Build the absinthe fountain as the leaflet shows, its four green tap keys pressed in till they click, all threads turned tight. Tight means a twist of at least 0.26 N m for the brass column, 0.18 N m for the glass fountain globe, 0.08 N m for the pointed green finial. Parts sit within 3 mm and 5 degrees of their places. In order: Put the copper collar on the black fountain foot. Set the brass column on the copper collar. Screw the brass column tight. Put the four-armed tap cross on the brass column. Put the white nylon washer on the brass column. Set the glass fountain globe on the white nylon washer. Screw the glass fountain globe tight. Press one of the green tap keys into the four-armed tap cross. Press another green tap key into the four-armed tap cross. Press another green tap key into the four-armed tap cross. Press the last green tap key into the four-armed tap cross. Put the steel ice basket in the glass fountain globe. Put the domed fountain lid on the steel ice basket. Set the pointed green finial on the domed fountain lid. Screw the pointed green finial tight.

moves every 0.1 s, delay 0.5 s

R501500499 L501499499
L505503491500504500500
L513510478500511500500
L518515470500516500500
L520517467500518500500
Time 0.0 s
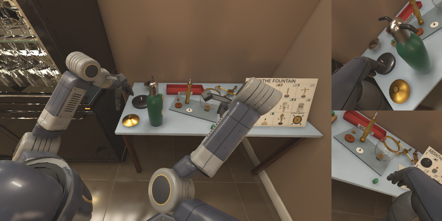C543 R554592332500600500531500595096t515488623i521606624m504606625r487607622l472604602e502589271 L450588362500600500469500405096t515512623i521394624m504394625r487393622l472396602e397587299 E518543

L520517466500518500500
L520517467500518500500e502518485
L520517467500518500500e503517486
L521517466500518500500e505518487
L521517466500518500500e506518487
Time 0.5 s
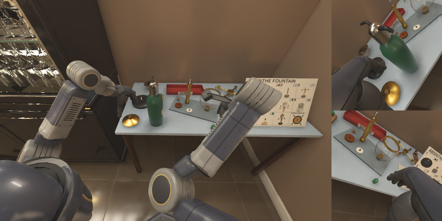C543 R554592332500600500531500595096t515488623i521606624m504606625r487607622l472604602e502589271 L456594353500600500452500412096t515512623i521394624m504394625r487393622l472396602e397592296 E518543

L520517467500518500500e507517487
L520517467500518500500e508517487
L520517467499518500500e508516488
L520517467499518500500e509515488
L520517467500518500500e509515488
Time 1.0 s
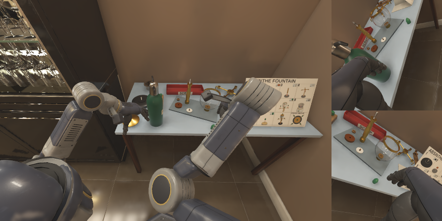C543 R554592332500600500531500595096t515488623i521606624m504606625r487607622l472604602e502589271 L467604335500600500425500434096t515512623i521394624m504394625r487393622l472396602e399603288 E518543

L520517467500518500500e509514489
L519516468500517500500
L514511477500512500500
L506504490
hold
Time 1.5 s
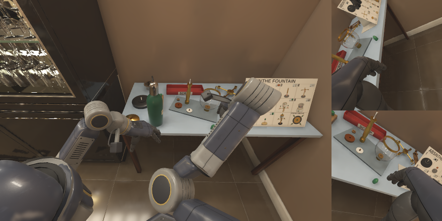C543 R554592332500600500531500595096t515488623i521606624m504606625r487607622l472604602e502589271 L478614316500600500407500464096t515512623i521394624m504394625r487393622l472396602e403612280 E518543

L500500499
hold
R501499498
hold
hold
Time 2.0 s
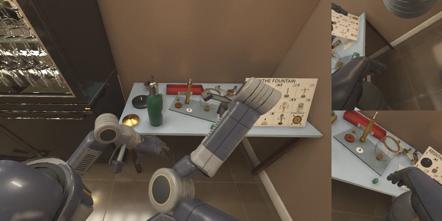C543 R554592332500600500531500595096t515488623i521606624m504606625r487607622l472604602e502589271 L485620305500600501401500485096t515512623i521394624m504394625r487393622l472396602e407618276 E518543

L501499498
hold
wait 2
R501499499
R502496501502499500500
R504491505505498499500e507503505
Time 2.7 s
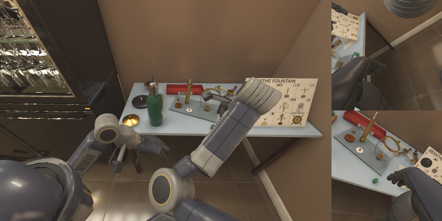C543 R554592332500600500531500595096t515488623i521606624m504606625r487607622l472604602e502589271 L485620305500600500401500484096t515512623i521394624m504394625r487393622l472396602e407618276 E518543

R506486509507497497500e512507508
R507481512509495496500e516508510
R508476514512493495500e520508512
R509472514513491493500e524510513
R508470514514490491500e528511513
R505469514515488490500e532514512
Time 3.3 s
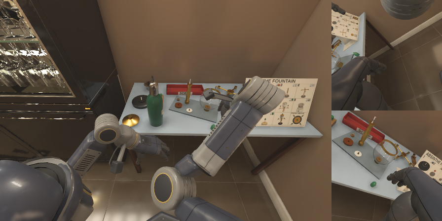C543 R555589334502600505529495596096t515488623i521606624m504606625r487607622l472604602e503589272 L485620305500600500401500484096t515512623i521394624m504394625r487393622l472396602e407618276 E518543

R501470513514485488500e537514512
R498473511512483487500e541514511
R496481508510483486500e544516507
R496492503507483486500e547519501
R500507499503485488500e549521495
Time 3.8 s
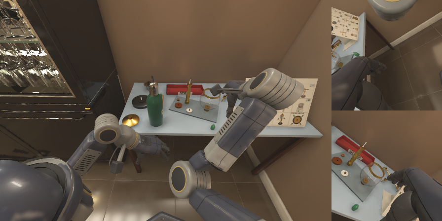C543 R560575343513595529511470595096t515488623i521606624m504606625r487607622l472604602e515595278 L485620305500600500401500484096t515512623i521394624m504394625r487393622l472396602e407618276 E518543

R509523493498490492500e549524488
R519537487492496497500e547525482
R528547482488502502500e542525475
R534552476487507506500e535526469
R536553469486511509500e529525466
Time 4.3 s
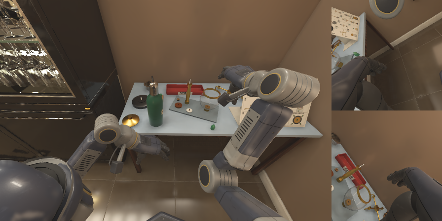C543 R558565349524583551471456585096t515488623i521606624m504606625r487607622l472604602e538603283 L485620305500600500401500484096t515512623i521394624m504394625r487393622l472396602e407618275 E518543

R534550466486514510500e522522465
R529546465487515511500e516519465
R523541465488514511500e511516467
R518535468489512510500e506513471
R513529472491510509500e503510475
